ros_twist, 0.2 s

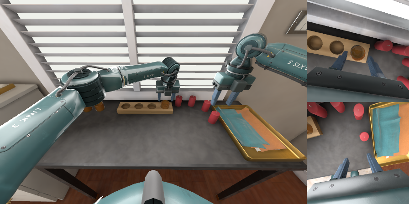R 450 -283 173, 1 0 -100, -1 -100 0, 55. L 584 -71 93, 28 -2 -96, -1 -100 1, 62. Base. Head 0 38. Camera 116 0 435, 79 0 -62, 0 -100 0

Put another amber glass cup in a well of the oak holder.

right_twist: {linear: {x: 0.000, y: 0.000, z: 0.000}, angular: {x: 0.00, y: 0.00, z: 0.00}}
right_gripper: {position: 0.055}
left_twist: {linear: {x: 0.000, y: 0.063, z: 0.002}, angular: {x: 0.02, y: 0.00, z: 0.02}}
left_gripper: {position: 0.062}
cmd_vel: {linear: {x: 0.000, y: 0.000}, angular: {z: 0.00}}
head: {pan: 0.00, tilt: 0.00}
